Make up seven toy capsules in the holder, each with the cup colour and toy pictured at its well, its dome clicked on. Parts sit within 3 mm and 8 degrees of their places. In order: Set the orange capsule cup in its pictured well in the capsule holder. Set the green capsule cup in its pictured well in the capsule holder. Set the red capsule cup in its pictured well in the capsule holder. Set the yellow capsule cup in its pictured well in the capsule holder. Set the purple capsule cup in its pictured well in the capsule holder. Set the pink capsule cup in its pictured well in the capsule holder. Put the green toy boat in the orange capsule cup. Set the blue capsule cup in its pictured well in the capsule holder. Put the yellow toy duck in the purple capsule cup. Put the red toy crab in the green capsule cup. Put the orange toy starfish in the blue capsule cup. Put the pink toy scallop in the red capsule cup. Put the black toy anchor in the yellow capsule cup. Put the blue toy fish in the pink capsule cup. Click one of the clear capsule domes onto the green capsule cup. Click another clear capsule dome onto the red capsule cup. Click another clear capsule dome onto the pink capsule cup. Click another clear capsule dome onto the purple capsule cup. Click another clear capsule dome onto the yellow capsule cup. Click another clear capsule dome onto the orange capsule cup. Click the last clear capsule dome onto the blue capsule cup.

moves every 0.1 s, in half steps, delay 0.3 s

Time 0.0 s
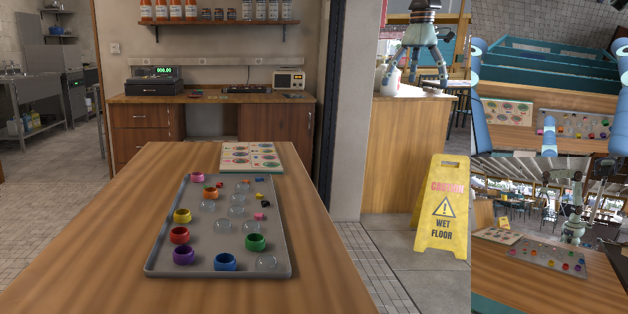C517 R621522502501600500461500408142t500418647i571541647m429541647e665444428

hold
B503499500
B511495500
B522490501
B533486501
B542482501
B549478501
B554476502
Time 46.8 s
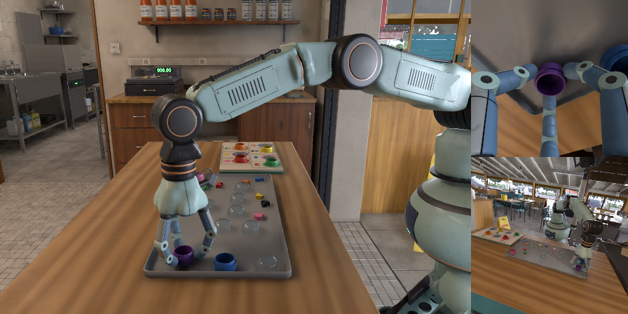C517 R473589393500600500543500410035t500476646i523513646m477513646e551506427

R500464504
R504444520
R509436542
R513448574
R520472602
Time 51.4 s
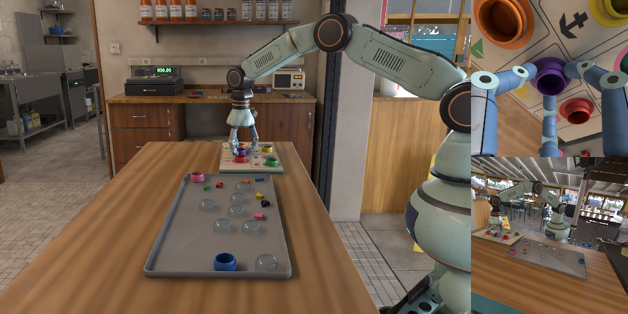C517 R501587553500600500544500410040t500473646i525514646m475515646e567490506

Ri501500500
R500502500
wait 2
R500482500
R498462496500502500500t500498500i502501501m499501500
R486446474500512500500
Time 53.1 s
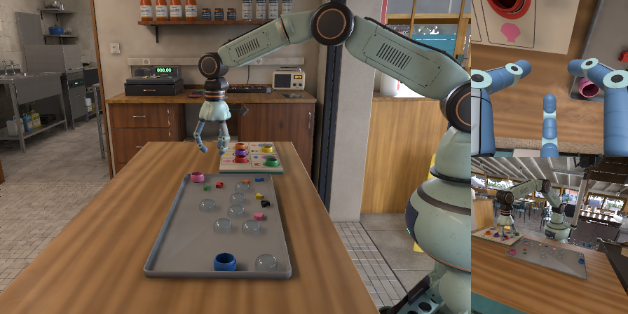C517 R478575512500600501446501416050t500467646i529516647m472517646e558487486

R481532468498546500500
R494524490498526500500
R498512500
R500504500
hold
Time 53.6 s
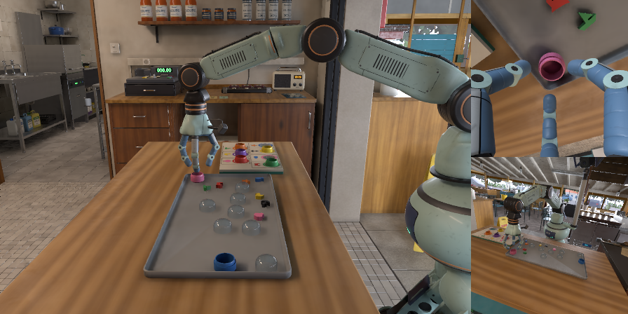C517 R470582497501600500410501457050t500467646i529516647m472517646e551496479

hold
hold
R500514502
R500526502
R500530500
R500526500
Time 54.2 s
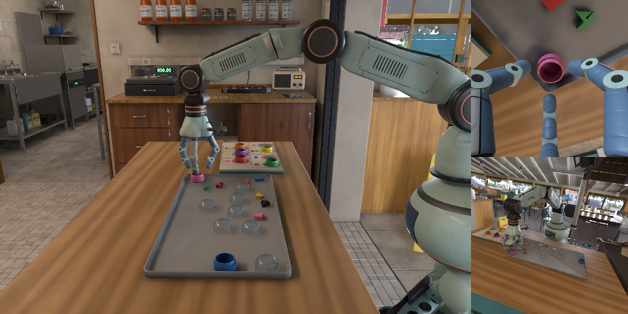C517 R470583497500600500410500457050t500467646i529516647m472517646e551496479

R500516500
hold
R500500500
Rt500505500i495497499m504497500
hold
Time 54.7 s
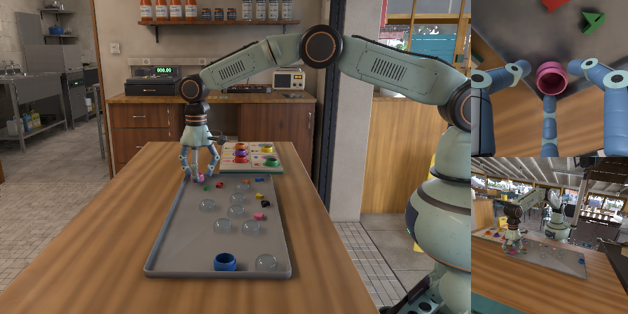C517 R470589497501600500410500457050t500467646i529516647m472517646e550499480

Rt500505500i495497500
Rt500505500i496498500m504498500
Rt500505500i496498500m504498500
Rt500501500i498499500m501499500
Rt500503499i494497498m505497498
Rt500503498
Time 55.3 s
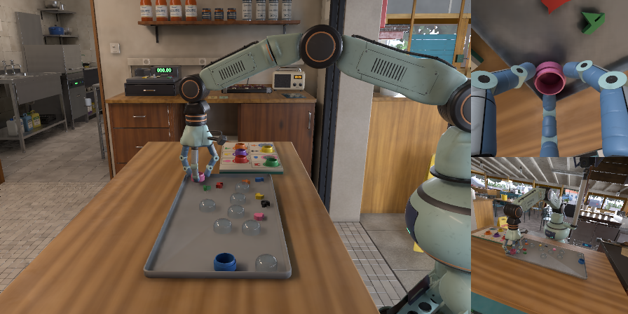C517 R470589497501600500410500457037t500474647i523513647m476514647e550499480

Rt500505499i493496498m507497498
Rt500505499m506497498
Ri494497498
hold
hold
R500484500
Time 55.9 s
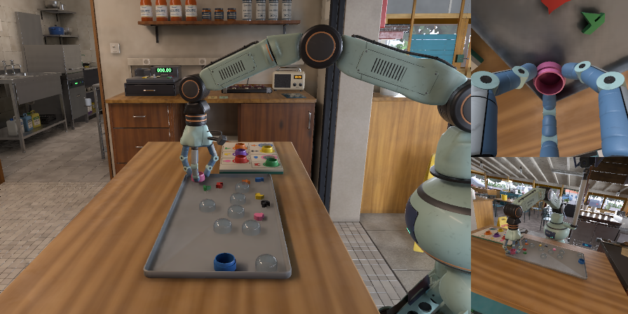C517 R470589497501600500410500457035t500475647i522512647m477513646e550499480

R502464504
R518444516
R539434531
R565450551
R585474566
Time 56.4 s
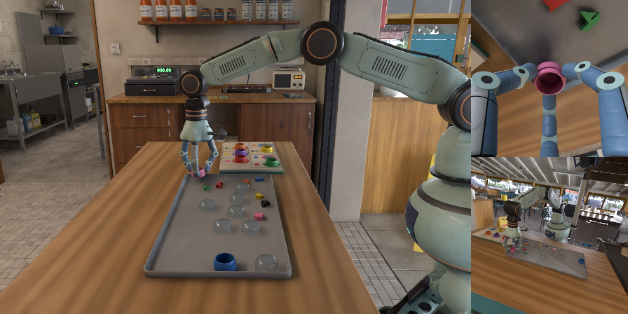C517 R471582499500600500410500457035t500475647i522512647m477513646e552494480

R595492576
R596498578
R596500578
R595500576502500500500
R597500576
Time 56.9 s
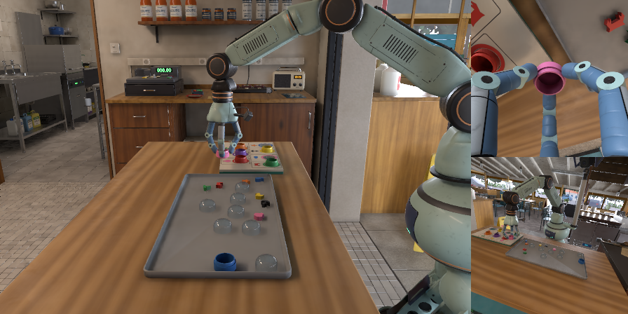C517 R493575516500600499410500457035t500475647i522512647m477513646e566475487

R597500576
R591508574
R581518566
R555528545
R526528521
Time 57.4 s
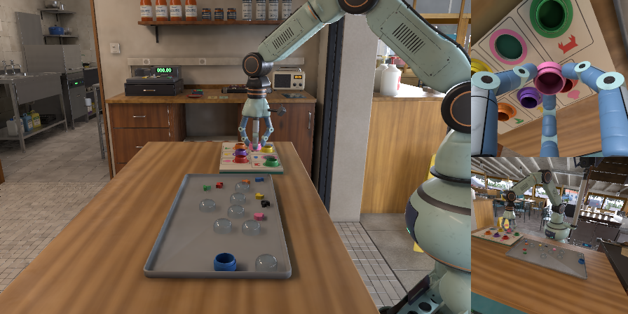C517 R518575537499600500410499457035t500475647i522512647m477513646e579466495

R508520508
R502510502
R500504500
hold
hold
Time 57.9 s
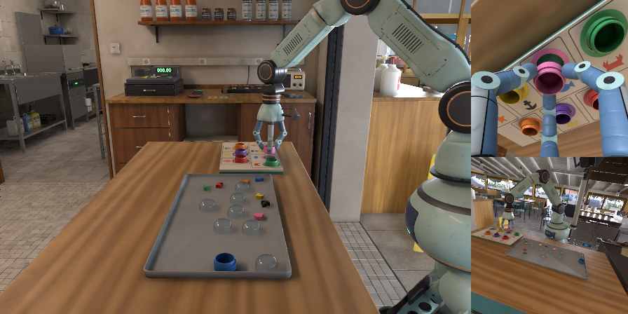C517 R526581543500600500410500457035t500475647i522512647m477513646e581467499

R500510498
R500518498
R500522498
R500520498t500503499i496497498m504498499
R500514500t500501500i499499500m501499500
Rt500499500i501501500m499501500
